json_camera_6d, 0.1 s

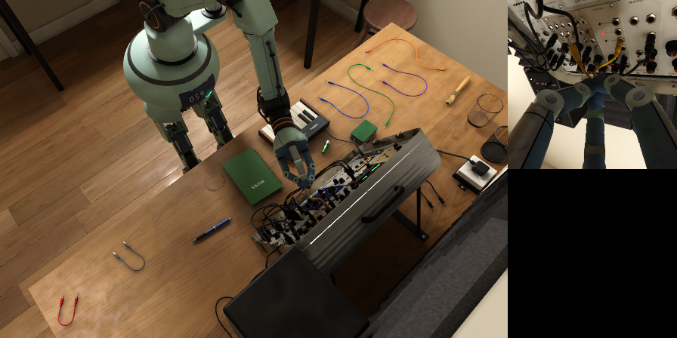R 123 34 952, 26 87 -42, 74 -46 -49, 0, tips 0 -3 148, 8 3 149, -4 7 149. Base. Camera 1099, -3 -50 -87
{"arm": {"position": [0.123, 0.034, 0.952], "rotation": [0.622, 0.177, 0.763, 0.737, -0.461, -0.494], "gripper": 0.000, "thumb": [0.000, -0.003, 0.148], "index": [0.008, 0.003, 0.149], "middle": [-0.004, 0.007, 0.149]}, "base": [0.000, 0.000, 0.000]}

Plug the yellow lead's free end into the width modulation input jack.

{"arm": {"position": [0.126, 0.032, 0.947], "rotation": [0.608, 0.030, 0.794, 0.728, -0.420, -0.542], "gripper": 0.009, "thumb": [0.000, 0.011, 0.140], "index": [-0.011, -0.006, 0.136], "middle": [0.012, -0.007, 0.136]}, "base": [0.000, 0.000, 0.000]}
